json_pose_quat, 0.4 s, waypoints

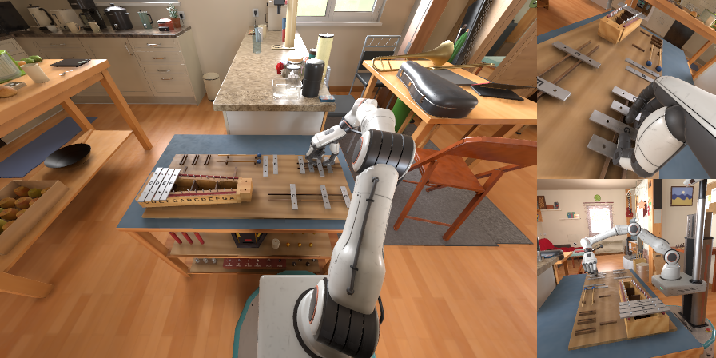R 649 -89 750, -17 1 -99, 5 100 1, 10, tips 24 44 154, 25 90 156, 9 62 106, -14 57 94, -31 55 84. Base. Head 0 48. Camera 21 156 1349, 67 0 -74, 0 -100 0
{"arm": {"position": [0.649, -0.089, 0.750], "rotation": [0.083, -0.023, -0.996, -0.005], "gripper": 0.010, "thumb": [0.024, 0.044, 0.154], "index": [0.025, 0.090, 0.156], "middle": [0.009, 0.062, 0.106], "ring": [-0.014, 0.057, 0.094], "little": [-0.031, 0.055, 0.084]}, "base": [0.000, 0.000, 0.000], "head": [0.001, 0.836]}

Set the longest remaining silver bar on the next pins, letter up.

{"arm": {"gripper": 0.001, "thumb": [0.025, 0.049, 0.154], "index": [0.026, 0.081, 0.156], "little": [-0.030, 0.055, 0.084]}, "head": [0.003, 0.837]}
